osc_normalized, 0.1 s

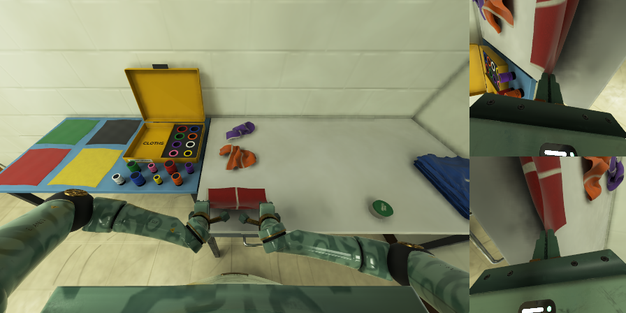R 377 -112 849, 70 -1 -72, 72 0 70, 2. L 383 114 848, 69 0 -72, -72 0 -69, 2. Base. Head 0 49. Camera 114 0 1474, 66 0 -75, 0 -100 0

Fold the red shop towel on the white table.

[-0.041, 0.004, -0.028, 0.000, -0.038, 0.000, 0.98, -0.041, 0.000, -0.028, 0.007, -0.044, 0.001, 0.98, 0.000, 0.000, 0.000, 0.000, 0.000]
